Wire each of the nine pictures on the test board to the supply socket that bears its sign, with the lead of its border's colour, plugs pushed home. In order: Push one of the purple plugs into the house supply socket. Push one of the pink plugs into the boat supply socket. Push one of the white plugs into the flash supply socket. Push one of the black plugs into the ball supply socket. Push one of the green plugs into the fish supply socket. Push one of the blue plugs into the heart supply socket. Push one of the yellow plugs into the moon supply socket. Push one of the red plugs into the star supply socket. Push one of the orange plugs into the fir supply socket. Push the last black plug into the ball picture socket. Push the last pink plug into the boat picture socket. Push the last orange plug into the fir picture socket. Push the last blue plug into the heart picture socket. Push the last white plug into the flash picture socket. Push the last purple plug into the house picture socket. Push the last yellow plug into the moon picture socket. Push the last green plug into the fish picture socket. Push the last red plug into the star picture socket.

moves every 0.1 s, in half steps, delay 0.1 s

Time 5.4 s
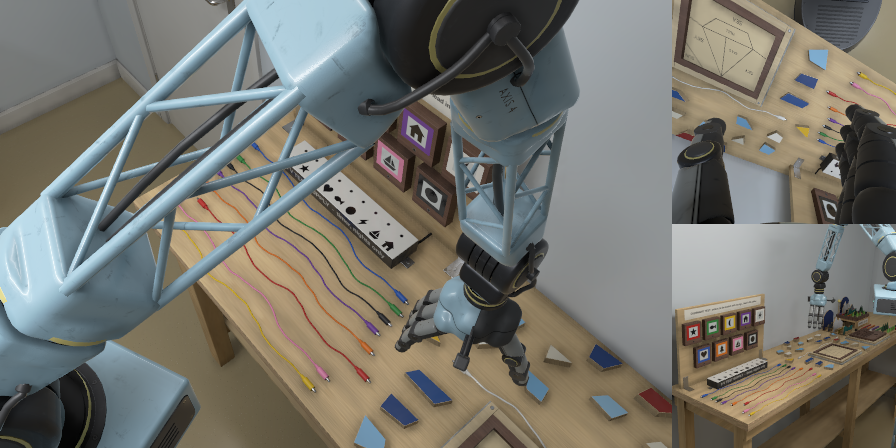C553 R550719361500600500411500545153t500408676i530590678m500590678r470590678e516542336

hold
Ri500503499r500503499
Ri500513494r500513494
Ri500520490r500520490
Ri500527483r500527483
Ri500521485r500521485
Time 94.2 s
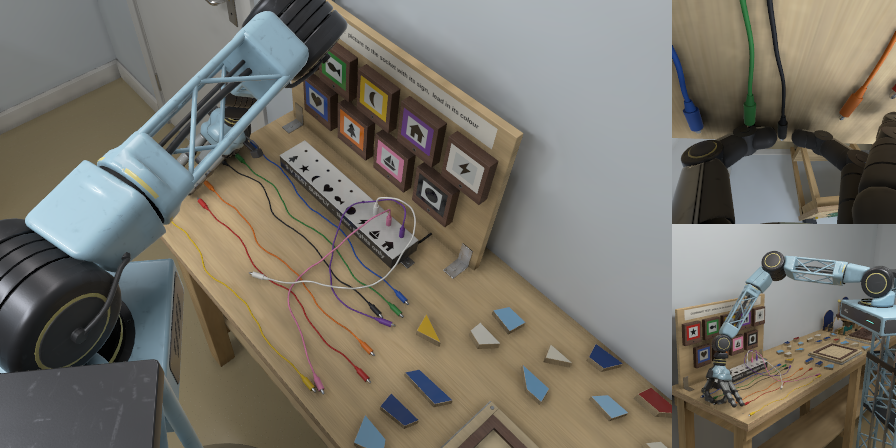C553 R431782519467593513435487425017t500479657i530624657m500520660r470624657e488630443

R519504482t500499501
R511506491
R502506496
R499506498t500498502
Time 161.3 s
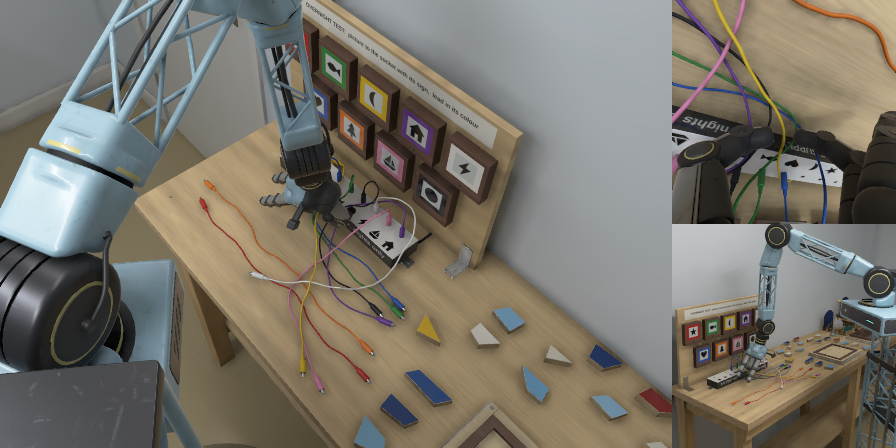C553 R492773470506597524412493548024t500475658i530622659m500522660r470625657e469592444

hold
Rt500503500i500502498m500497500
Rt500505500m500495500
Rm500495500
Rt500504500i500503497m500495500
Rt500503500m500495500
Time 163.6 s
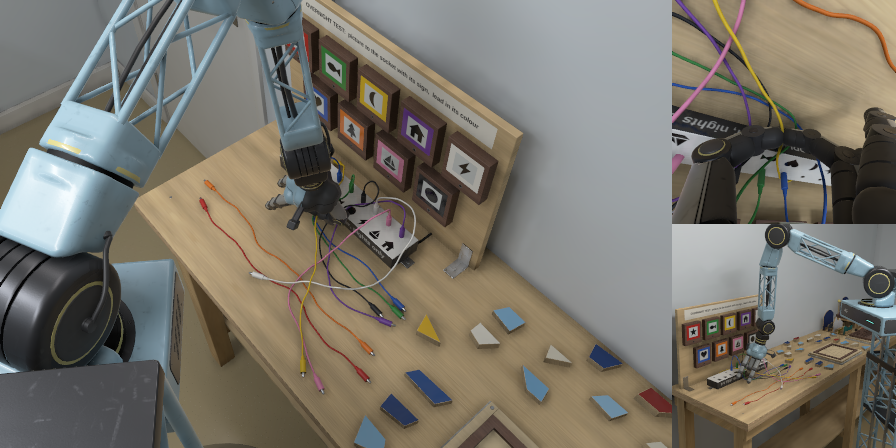C553 R492773470506597524412494548000t500488658i530609669m500506660r470607670e469592444

Ri500496502r500493504
Ri500497502r500495503
R500492500i500495503
R500476500i500495502r500498501
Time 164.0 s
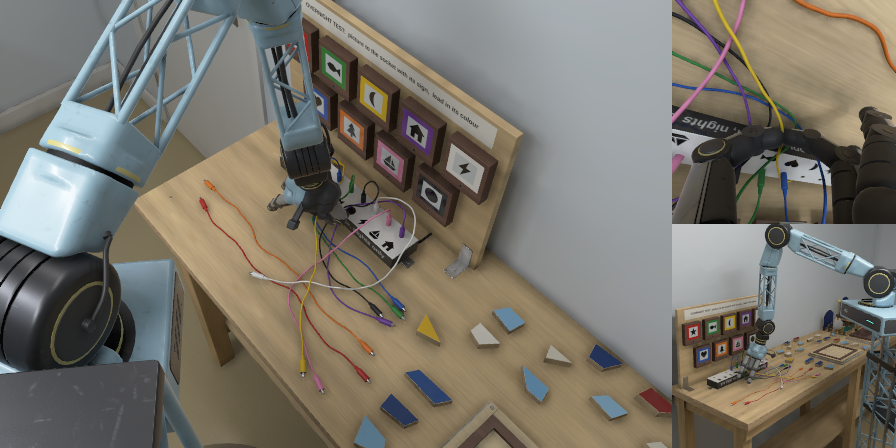C553 R492773470506597524412494548000t500488658i530605672m500506660r470602674e469592444

R500454500i500498501
R500432500i500498501
R500436500i500497501r500498500
R500464500i500498501
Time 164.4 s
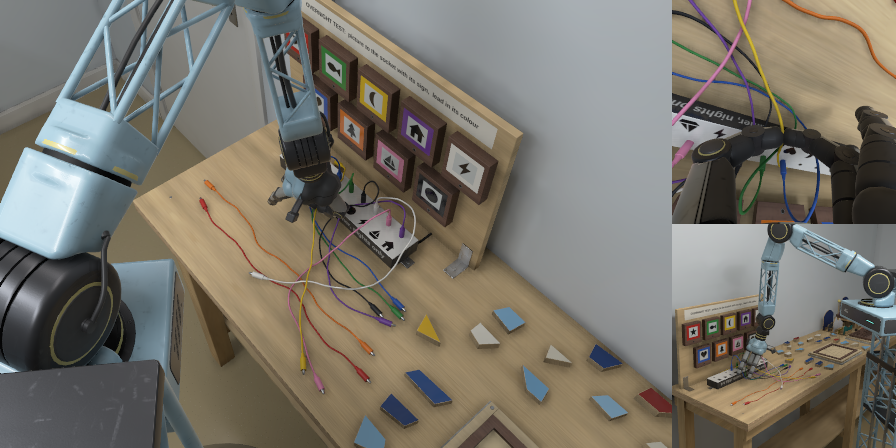C553 R492761470506597525412494548000t500488658i530599675m500506660r470599675e469581438

Ri500498501r500497501
R500502500i500497501r500496502
Ri500498501
Ri500498500
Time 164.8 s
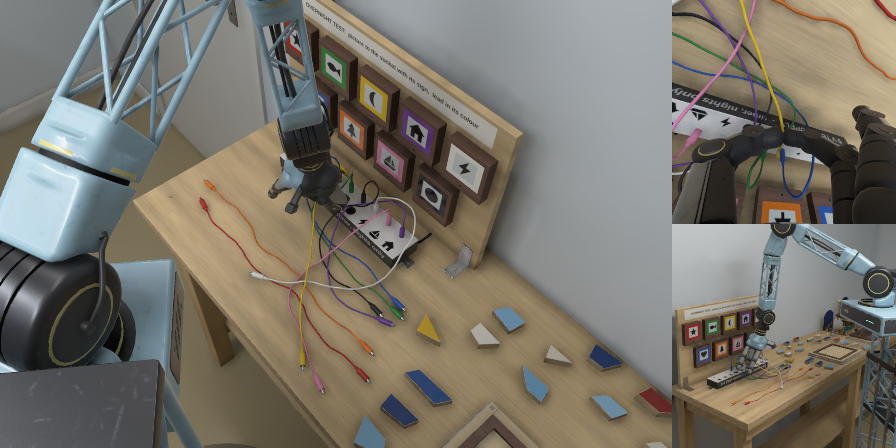C553 R492760470506597524412494548000t500488658i530596676m500506660r470596676e470580437

Ri500499500
Rt500508495m500488493
R498494501t500509495m500486492
R497484499
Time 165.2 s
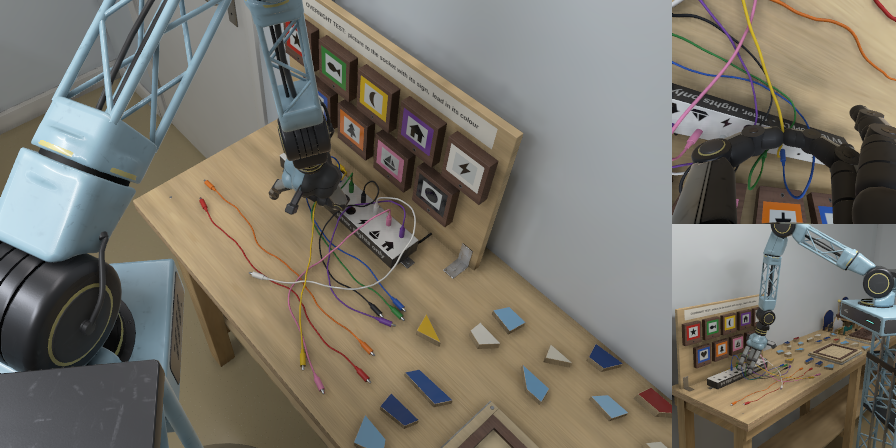C553 R492760470506597524412493548000t500488658i530595676m500506660r470594677e470580437

R495470496500498500500
R492460496
R489448495500498500500
R489442495500496500500
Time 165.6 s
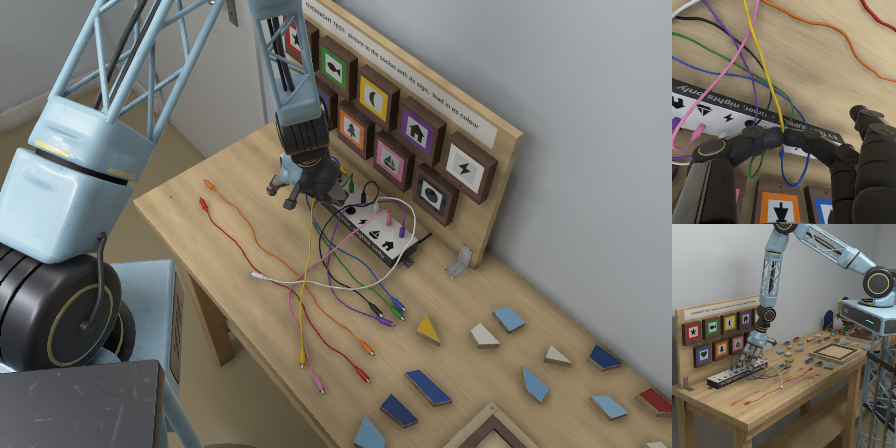C553 R490754470506597525412494547000t500488658i530595676m500506660r470594677e469572433

R487438494500494500500
R487438494500492500500
R484438494500490500500
R482438495498486501500
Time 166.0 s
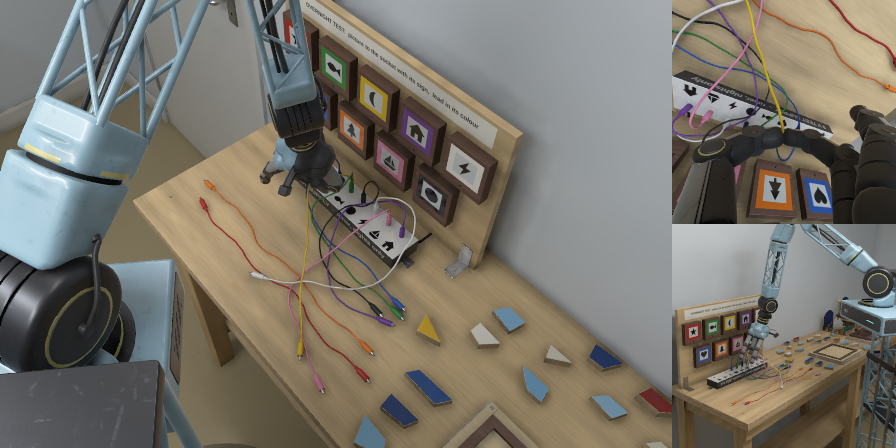C553 R487740468505597525409494542000t500488658i530595676m500506660r470594677e469561424

R481440496498484501500
R481442496500482500500
R476448499501478502500
R468454502498474501500
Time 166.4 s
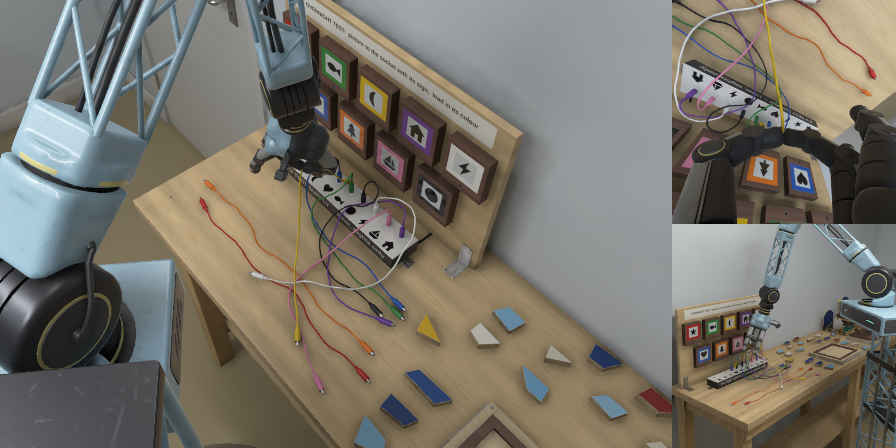C553 R484729468503597525405494532000t500488658i530595676m500506660r470594677e474552411

R466466506498470501500
R457476512498464501500
R451488516499462503500
R452496518501462502500
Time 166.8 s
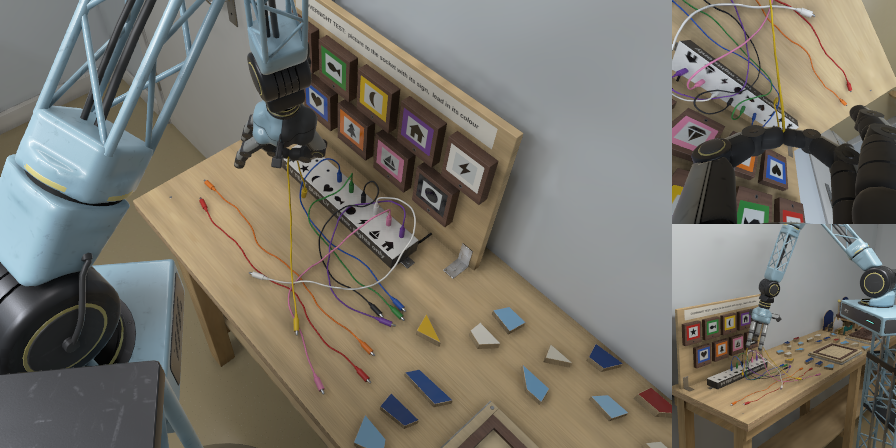C553 R475722469497597524401494509000t500488658i530595676m500506660r470594677e483551402

R457506519501466502500
R459516522501470502500
R462524523498474501500
R467528522500478500500
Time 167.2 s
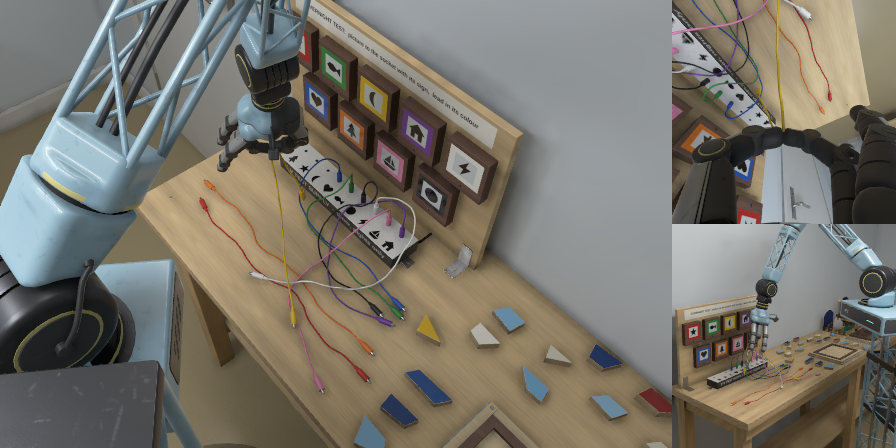C553 R466725474490597522402494484000t500488658i530595676m500506660r470594677e489557404

R470530520501482502500
R473532518501484502500
R482534512500488500500
R490538507500492500500
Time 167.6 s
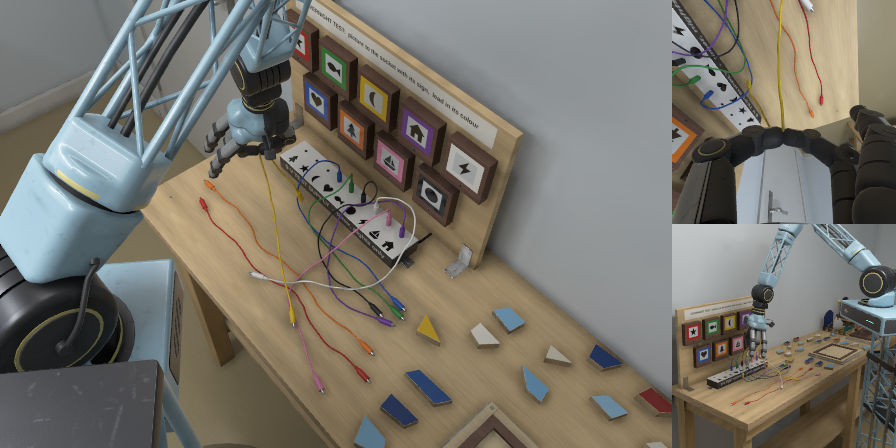C553 R461730477487597521404493473000t500488658i530595676m500506660r470594677e490563410

R494542499
R501544487
R507544478
R509546470
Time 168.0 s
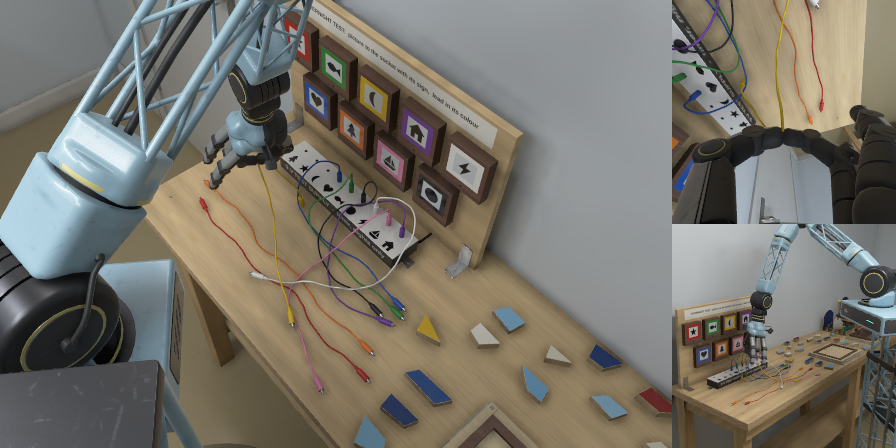C553 R460739476487597521405493471000t500488658i530595676m500506660r470594677e487568417

R509550463
R513550458
R513550455
R514550452
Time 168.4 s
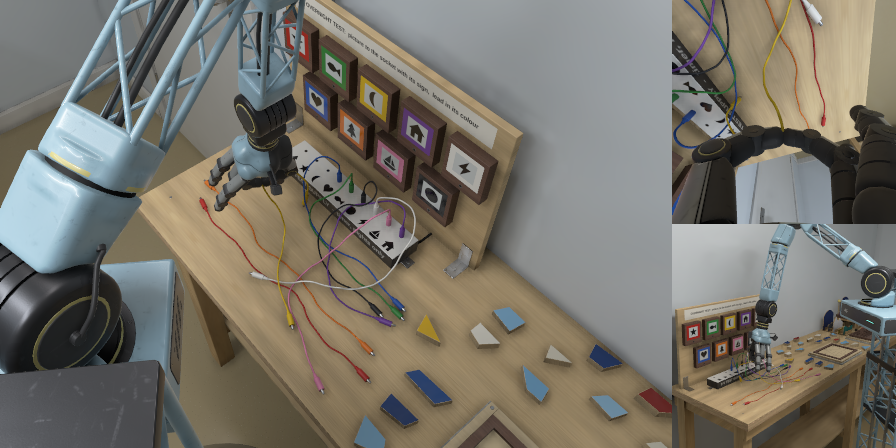C553 R462749469486597521405493471000t500488658i530595676m500506660r470594677e476571428

R516552451
R517554453
R516556456
R513556458
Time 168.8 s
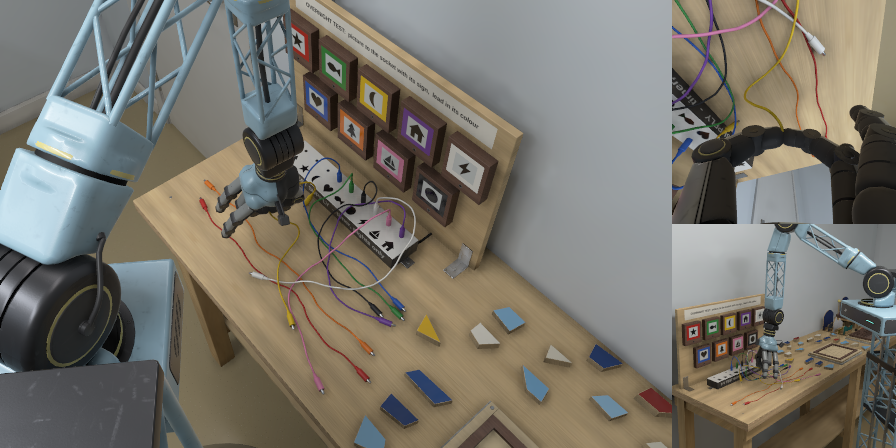C553 R466762458486597521405493471000t500488658i530595676m500506660r470594677e468579438

R511552462
R510544467
R508532476
R504520485500498500500
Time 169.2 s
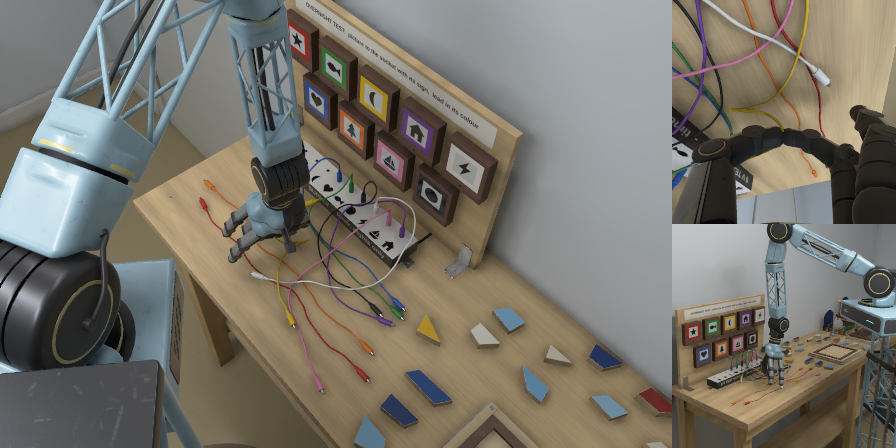C553 R468770451487597521405493471000t500488658i530595676m500506660r470594677e466589444

R503510493
hold
hold
hold
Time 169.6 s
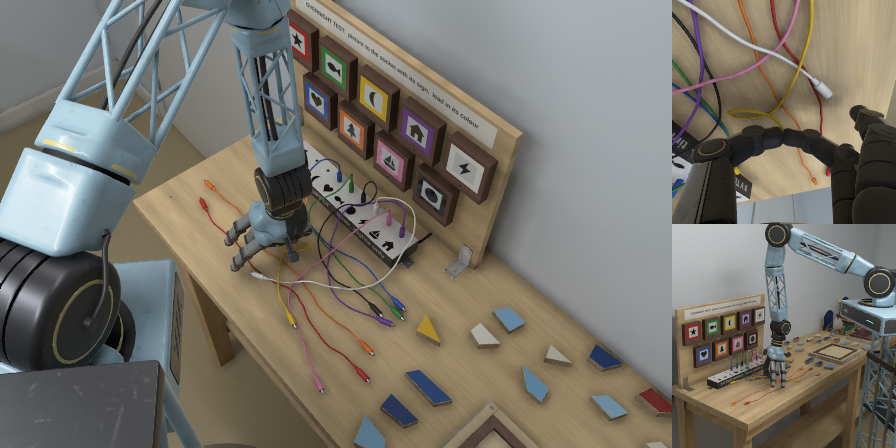C553 R468772450486597521405493470000t500488658i530595676m500506660r470594677e466590444

hold
R493500500500504500500
R484500501500510500500
R468502502499516498500
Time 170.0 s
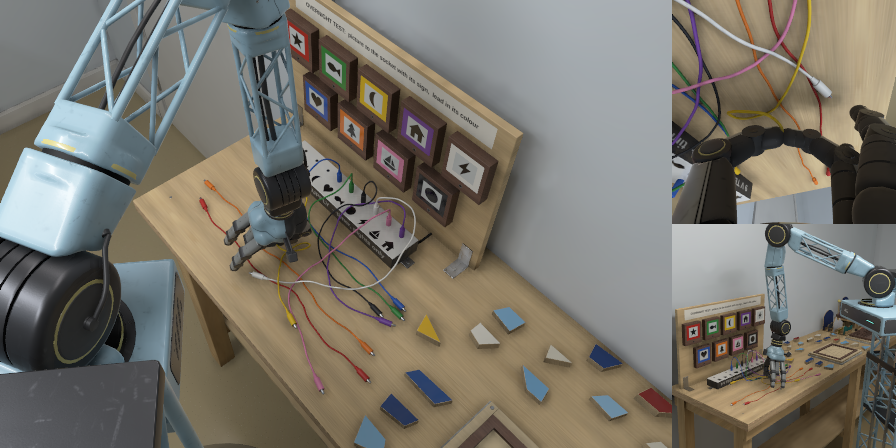C553 R467772450487597521404493473000t500488658i530595676m500506660r470594677e464590445

R455502504499522498500e443504523
R441502505500530500500e431506526
R437504506502534499500e427506527
R436506509502534499500e423508525
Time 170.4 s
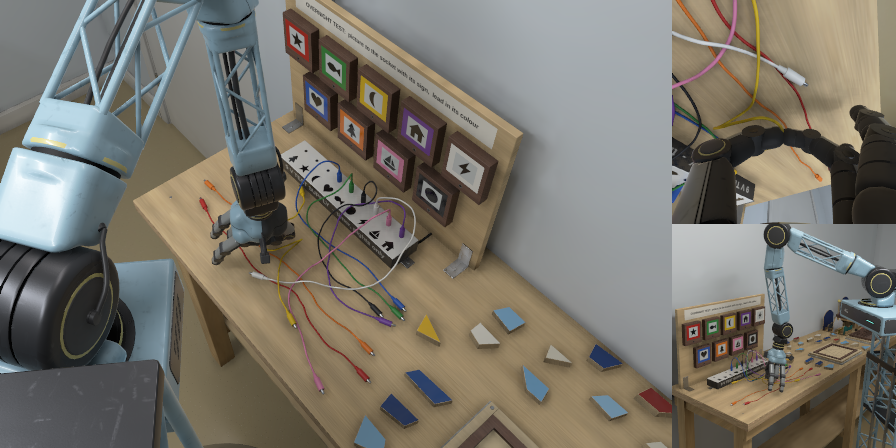C553 R457773451492597523401493492000t500488658i530595676m500506660r470594677e452591450

R438506512500534500500e425508521
R444508513500532500500e430508518
R449510517500532500500e436510516
R451512520500530500500
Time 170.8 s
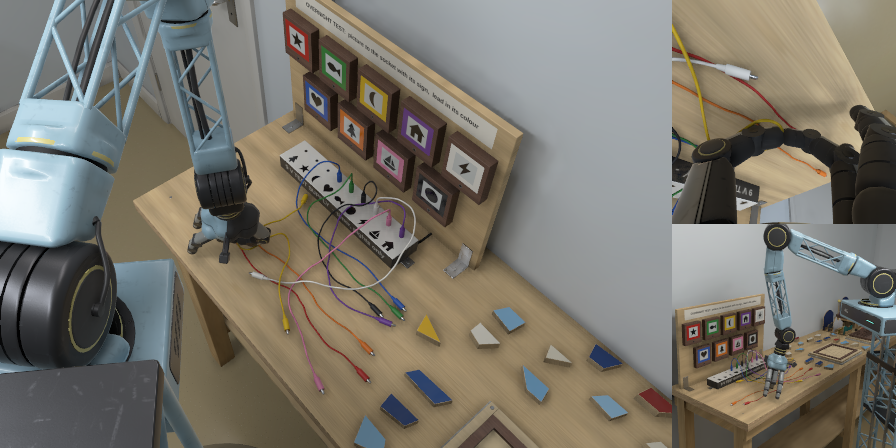C553 R445775454498597525401494516000t500488658i530595676m500506660r470594677e437593454

R452510522500528500500
R457510519500526500500
R465508516502522499500
R474506512502516499500
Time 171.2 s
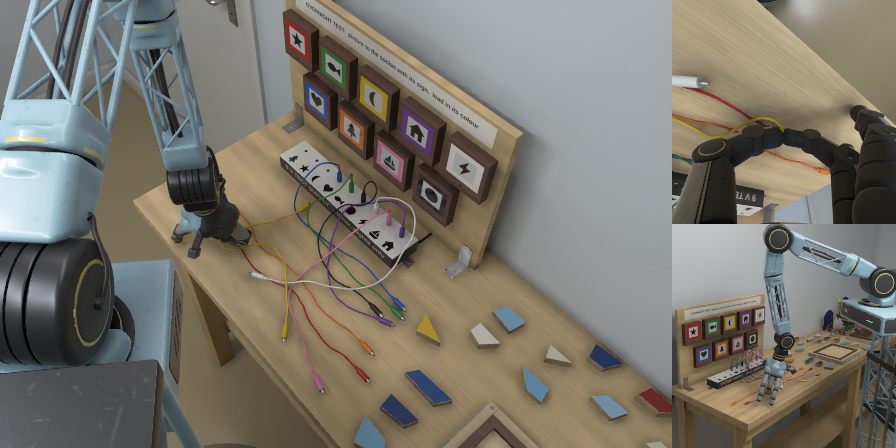C553 R437777458503597525406494534000t500488658i530595676m500506660r470594677e426595456

R484504508500510500500
R492502503
R498500501
hold
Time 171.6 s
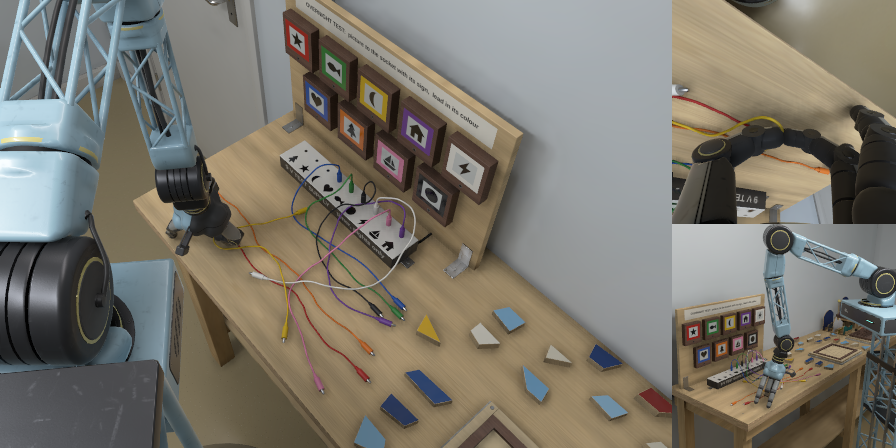C553 R434777459504597525408494538000t500488658i530595676m500506660r470594677e423596456

hold
R498492501
R498482501500502500500
R497466502500504500500
